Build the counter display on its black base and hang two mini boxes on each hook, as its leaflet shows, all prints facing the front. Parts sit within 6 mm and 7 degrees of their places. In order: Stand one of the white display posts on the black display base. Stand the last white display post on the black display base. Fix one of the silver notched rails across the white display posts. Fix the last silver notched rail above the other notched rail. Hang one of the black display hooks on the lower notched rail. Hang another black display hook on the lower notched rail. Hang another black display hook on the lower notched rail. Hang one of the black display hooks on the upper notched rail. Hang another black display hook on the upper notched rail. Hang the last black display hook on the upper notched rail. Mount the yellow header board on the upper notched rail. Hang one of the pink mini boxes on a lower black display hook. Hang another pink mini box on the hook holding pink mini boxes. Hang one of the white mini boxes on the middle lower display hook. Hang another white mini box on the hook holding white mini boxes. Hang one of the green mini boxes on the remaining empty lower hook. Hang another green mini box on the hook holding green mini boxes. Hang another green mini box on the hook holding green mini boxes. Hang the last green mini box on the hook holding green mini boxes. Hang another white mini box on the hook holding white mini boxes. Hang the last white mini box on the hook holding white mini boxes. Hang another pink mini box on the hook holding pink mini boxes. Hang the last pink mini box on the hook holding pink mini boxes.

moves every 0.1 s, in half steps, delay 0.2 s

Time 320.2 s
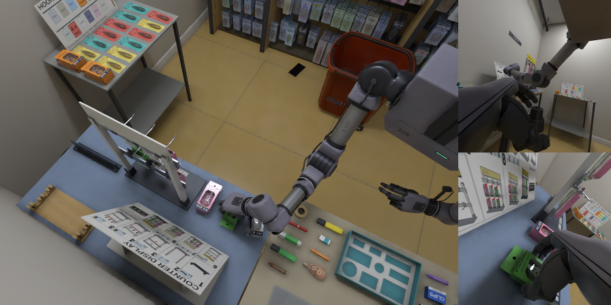C561 R503764322501600500411501545051t515514624i523580625m505580625r489540563l473538557e587733361 L657756347448547571582550527063t515492624i524414626m505414625r489460566l473462559e759709359

Rm500492499r500500497l500500498
Rl500501498
R500498500r500501497l500501498
R500486500
R500472500r500501498l500501498
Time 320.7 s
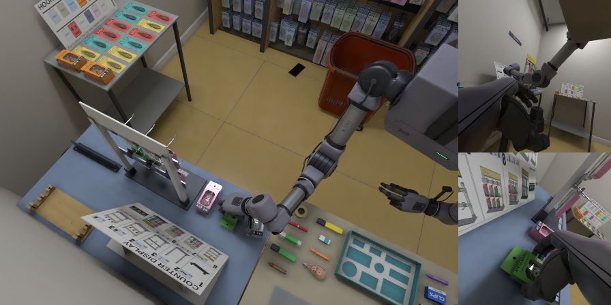C561 R503764322501600500411501545051t515514624i523579625m505579625r489540559l473538554e587733361 L657756347448547571582550527063t515492624i524414626m505414625r489460566l473462559e759709359

R500466500
R500466500498500502500
R500470502496500504500r500502499l500501499
R500472502490502508500
R496466504484504512500
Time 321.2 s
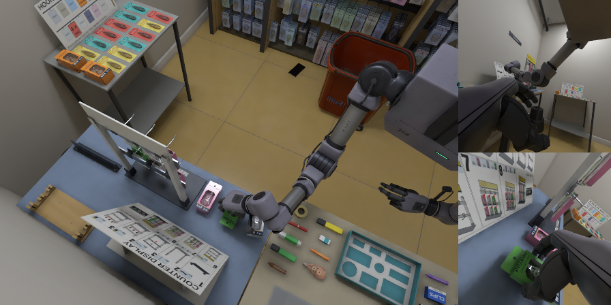C561 R503758322500600499411500545051t515514624i523579625m505579625r488541557l472539551e587732360 L657756347448547571582550527063t515492624i524414626m505414625r489460566l473462559e759709359

R494458506478504516500
R490452510474502520500
R488454512472502521500
R486454512472504521500
R486456512470504521500
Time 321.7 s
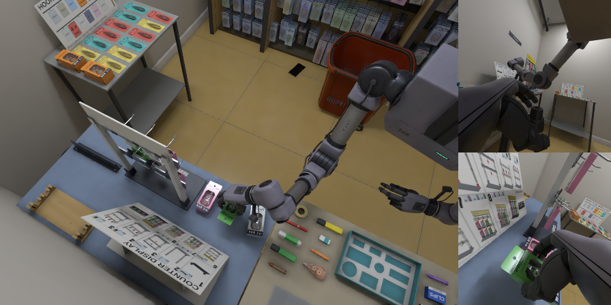C561 R501747322487598483412497548051t515514624i523579625m505579625r488543556l472540551e589735364 L657756347448547571582550527063t515492624i524414626m505414625r489460566l473462559e759709359

R486458514470504521500
R488460514472502521500
R490462514474502518500
R490466512476502516500
R492476508482502512500
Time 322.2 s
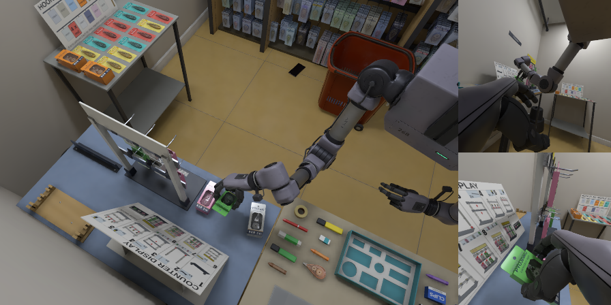C561 R497735325468585459415493552051t515514624i523579625m505579625r488543556l472540551e590739373 L657756347448547571582550527063t515492624i524414626m505414625r489460566l473462559e759709359

R496484506488500508500
R498490502494500506500
hold
hold
R500502500
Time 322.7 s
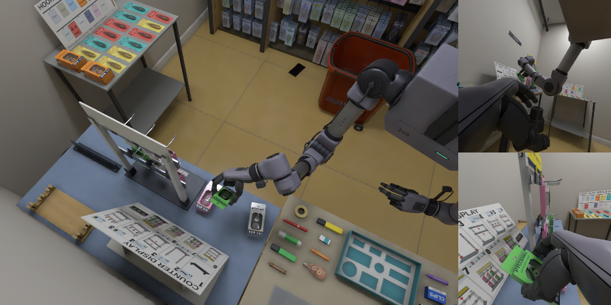C561 R495728327459574447416492554051t515514624i523579625m505579625r488543556l472540551e590741379 L657756347448547571582550527063t515492624i524414626m505414625r489460566l473462559e759709359

hold
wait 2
R498500502
hold
Rt500515498i500492499
hold
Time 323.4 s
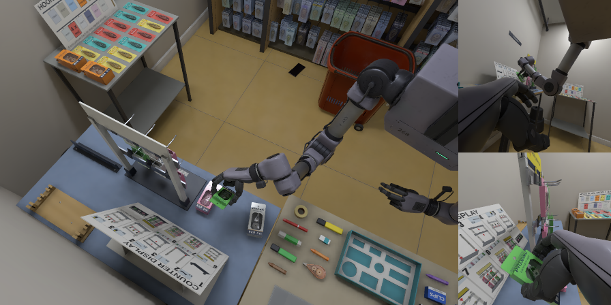C561 R495728327459574447416492554051t515514624i523579625m505579625r488543556l472540551e590741379 L657756347448547571582550527063t515492624i524414626m505414625r489460566l473462559e759709359

hold
B499497500
B496490500
B491480500
B486470501
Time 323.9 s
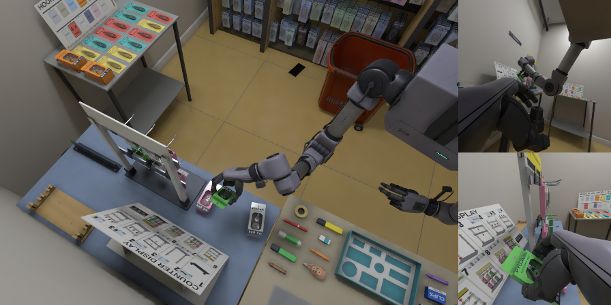C561 R494728327459574447416492554051t514514624i523579625m505579625r488543556l472540551e590741380 L657756347448547571582550527063t515492624i524414626m505414625r489460566l473462559e759709359

R498500506 B483460501
B480453501
B477446501
B475443501
B473440501
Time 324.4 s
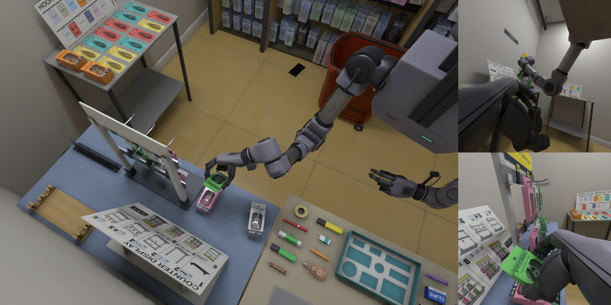C561 R487728344459574447416492554051t514514624i523579625m505579625r488543556l472540551e582741397 L649756364448547571582550527063t515492624i524414626m505414625r489460566l473462559e751709377

B474441501
B474441501
B476445500
B478449500
B481456501
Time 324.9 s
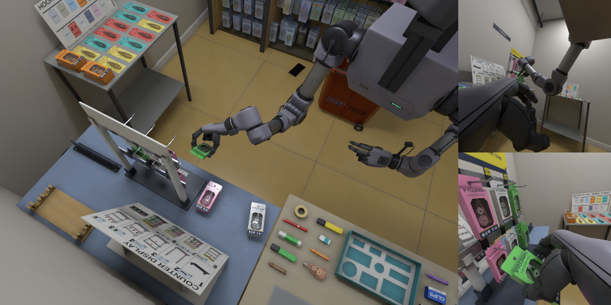C561 R473728376459574447416492553051t514514624i523579625m505579625r488543556l472540551e568741429 L635756397447547571582550528063t515492624i524414626m505414625r489460566l473462559e738709409

Rt502515498 B485465501
B489474501
B493484500
hold
hold
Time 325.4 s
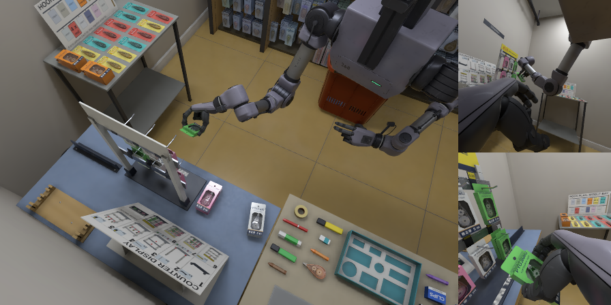C561 R463728398459574447416492553051t514514624i523579625m505579625r488543556l472540551e558741451 L625756420447547571582550528063t515492624i524414626m505414625r489460566l473462559e728709432

hold
hold
hold
hold
hold
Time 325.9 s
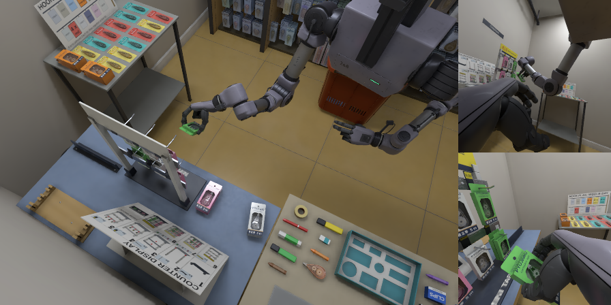C561 R463728399459574447416492553051t514514624i523579625m505579625r488543556l472540551e558741452 L625756420447547571582550528063t515492624i524414626m505414625r489460566l473462559e727709433

R490492500494500504500
R476484502488500508500
R462478503480500512500
R454470503474500516500
R448464503470500519500
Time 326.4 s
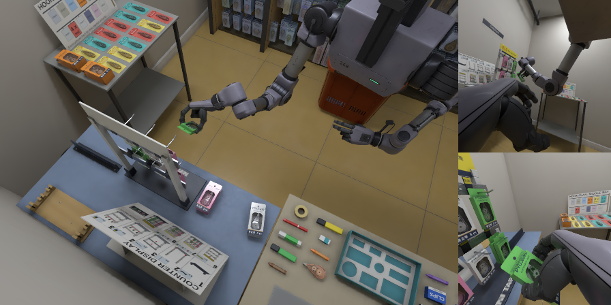C561 R460726399457571444416492554051t514514624i523579625m505579625r488543556l472540551e556741454 L625756421447547571582550528063t515492624i524414626m505414625r489460566l473462559e727709433

R448464503468500519500
R446462505468500519500
R446462505468498519500
R446462503468496517500
R448464501466496517500
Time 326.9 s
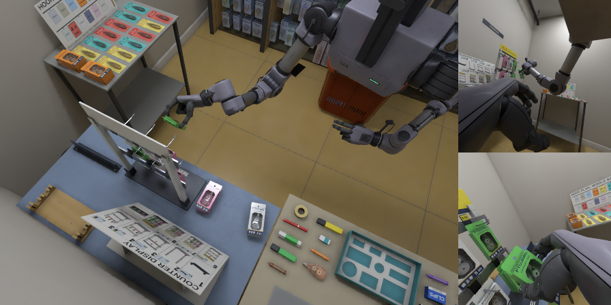C561 R446716400448545428417493556051t514514624i523579625m505579625r488543556l472540551e547739464 L625756421447547571582550528063t515492624i524414626m505414625r489460566l473462559e727709433

R448464495466494515500
R452468491468492513500
R458476485472492511500
R466484479476492508500
R476492476484494504500
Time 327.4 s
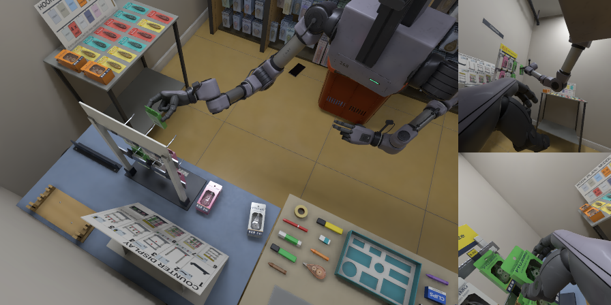C561 R432705398448514416415498552051t514514624i523579625m505579625r488543556l472540551e537734469 L625756421447547571582550528063t515492624i524414626m505414625r489460566l473462559e727709433

R484498476
R488500478
R492500480
R494500486
R496500494500500500500
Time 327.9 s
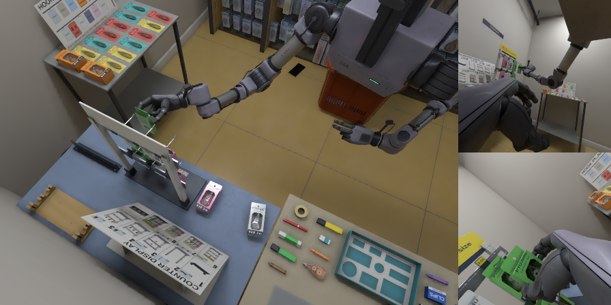C561 R425703392451501413413500549051t514514624i523579625m505579625r488543556l472540551e533731463 L625756421447547571582550528063t515492624i524414626m505414625r489460566l473462559e727709433

hold
hold
R500500500
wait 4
R500498498
hold
hold
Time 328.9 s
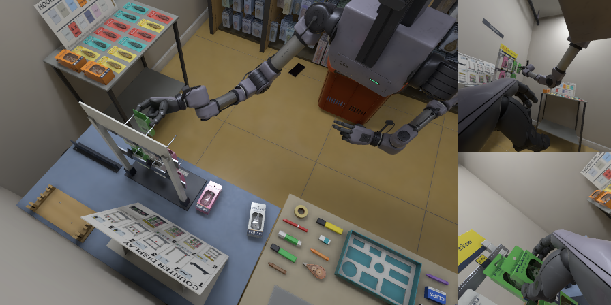C561 R424703390451501413413500549051t514514624i523579625m505579625r488543556l472540551e533730461 L625756421447547571582550528063t515492624i524414626m505414625r489460566l473462559e727709433

hold
R498482496t503515498
R496466492500502500500
R494470488
R494484488
R494494490
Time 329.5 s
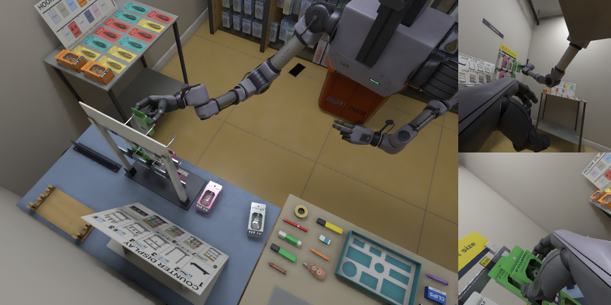C561 R424699389451501413413500549051t516514624i523579625m505579625r488543556l472540551e532729459 L625756421447547571582550528063t515492624i524414626m505414625r489460566l473462559e727709433

R494498490
R492500488t500515498
R492504486
R492504484
R492504482
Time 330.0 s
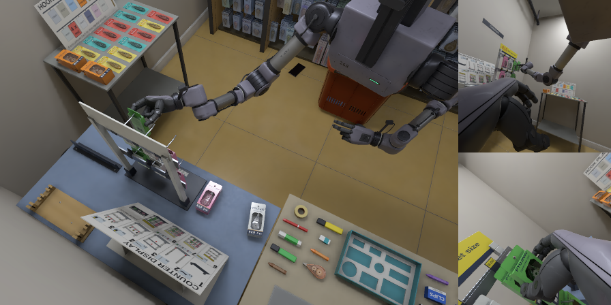C561 R422697386451501413413500549051t516514624i523579625m505579625r488543556l472540551e531727455 L625756421447547571582550528063t515492624i524414626m505414625r489460566l473462559e727709433

R490502480
R486502478
R486500478
R490500482
R496500488
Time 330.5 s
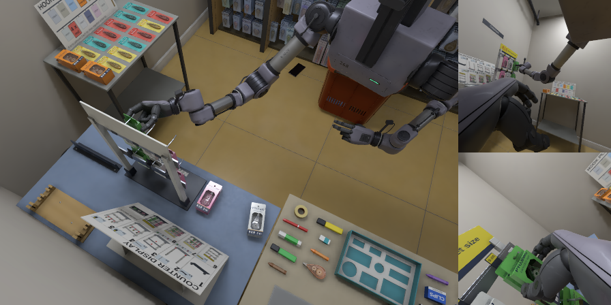C561 R419698381451501413413500549051t515514624i523579625m505579625r488543556l472540551e529724450 L625756421447547571582550528063t515492624i524414626m505414625r489460566l473462559e727709433

hold
R500500500
hold
Rt500511499i500495500m500495499
Rt500504500i500498500m500498500
Rt500499500i500501500m500501500
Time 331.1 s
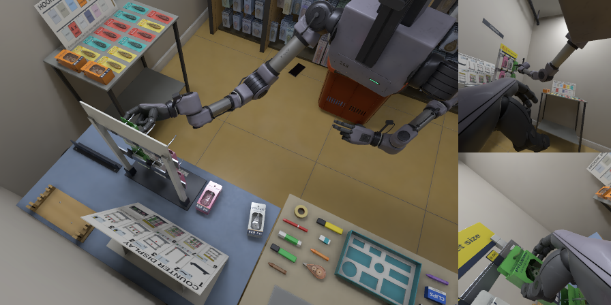C561 R418698378451501413413500549051t515514624i523579625m505579625r488543556l472540551e528723447 L625756421447547571582550528063t515492624i524414626m505414625r489460566l473462559e727709433

hold
Ri500501500m500501500
Rt500499500i500501500m500501500
Rt500497500i500503500m500503500
Rt500495500i500505500m500505500r500499503l500499502
Rt500496500i500504500r500498506l500499504
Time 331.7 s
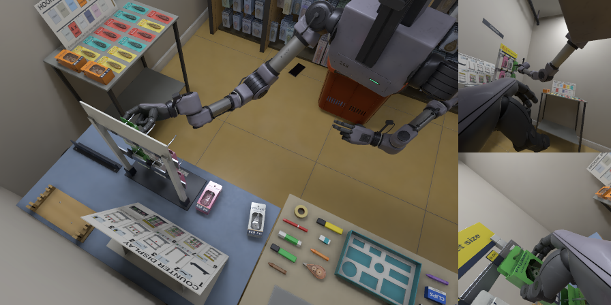C561 R418698378451501413413500549056t515511624i524581625m505582626r488543556l472540551e528723447 L625756421447547571582550528063t515492624i524414626m505414625r489460566l473462559e727709433

Rt500498500r500497507l500499504
R502500504r500498506l500499505
R510500520t500501500r500499504l500499504
R519500536t500499500i500502500m500501500r500500503l500499504
R521502538
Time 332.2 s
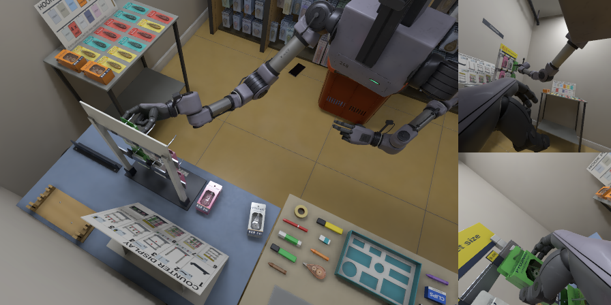C561 R418698379451501413413500549064t515507624i524586625m505586626r489540564l473538556e528723448 L625756420447547571582550528063t515492624i524414626m505414625r489460566l473462559e727709433

R519500530502498502500i500501500
R518500522506494506500
R520500518510490510500
R528500515516486514500
R536502507520482516500
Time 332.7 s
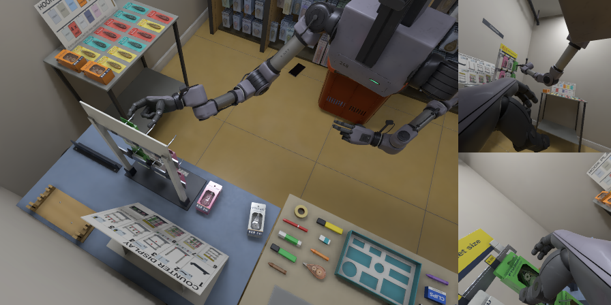C561 R424698387453503412412496547066t515506624i524587625m505587626r489540566l473538559e531728457 L625756420447547571582550528063t515492624i524414626m505414625r489460566l473462559e727709433

R542506495522480518500
R548508485522478520500
R552508479522478522500
R553510473522478522500
R553512467522478522500
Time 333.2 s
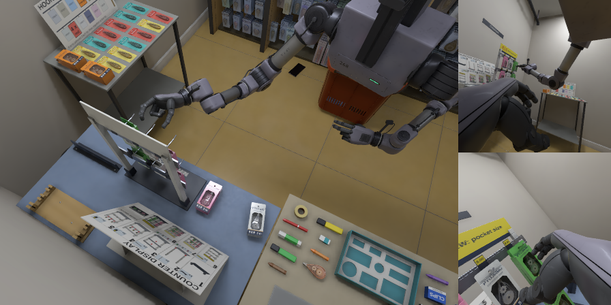C561 R435700386468514406408474528066t515506624i524587625m505587626r489540566l473538559e534732466 L625756421447547571582550528063t515492624i524414626m505414625r489460566l473462559e727709433

R555512463520478522500
R555512463520478524500
R555514461520478524500
R555514461518478524500
R555516459518476524500
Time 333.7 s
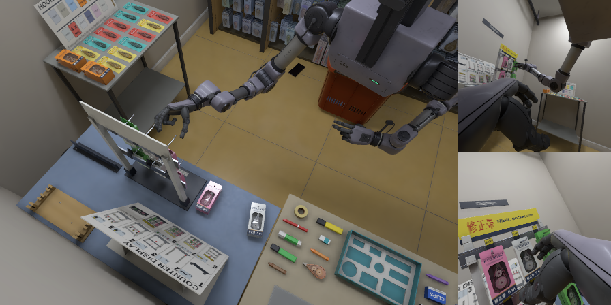C561 R451703377482528406413451502066t515506624i524587625m505587626r489540566l473538559e540735467 L625756421447547571582550528063t515492624i524414626m505414625r489460566l473462559e727709433

R555516459518476524500
R553514461518478526500
R553516461518476526500
R551516461516476524500
R547516461514476524500
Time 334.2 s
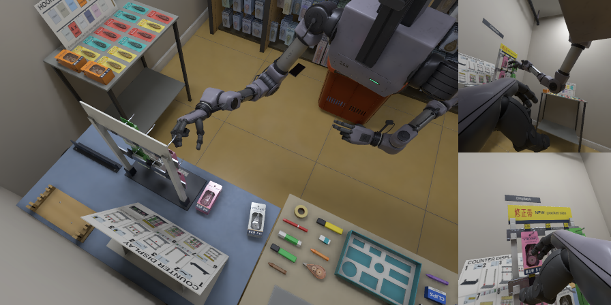C561 R467708366494541409429434476066t515506624i524587625m505587626r489540566l473538559e544737464 L625756421447547571582550528063t515492624i524414626m505414625r489460566l473462559e727709433

R545516459514474526500
R543516459514474526500
R541516461512474526500
R537518461512474524500
R537518461512474524500
